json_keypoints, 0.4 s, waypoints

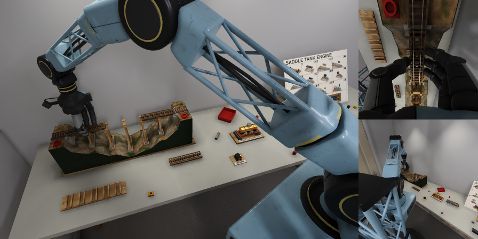R 823 384 183, 0 0 -100, 94 -34 0, 32, tips 0 -31 176, 30 23 178, 0 24 178, -30 25 177. Camera 81 401 731, 64 -42 -65, -57 -82 -4
{"arm": {"points": [823.0, 383.4, 303.1, 798.4, 392.6, 183.1, 847.2, 374.7, 183.0], "thumb": [0.0, -31.5, 175.8], "index": [30.3, 22.7, 178.2], "middle": [0.0, 23.8, 177.7], "ring": [-30.3, 24.6, 177.1]}}

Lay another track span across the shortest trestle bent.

{"arm": {"points": [823.1, 383.5, 301.3, 798.3, 392.4, 181.4, 847.1, 374.6, 181.2], "thumb": [0.0, -32.1, 176.2], "index": [30.3, 22.9, 178.3], "middle": [0.0, 24.3, 178.2], "ring": [-30.3, 24.8, 176.7]}}
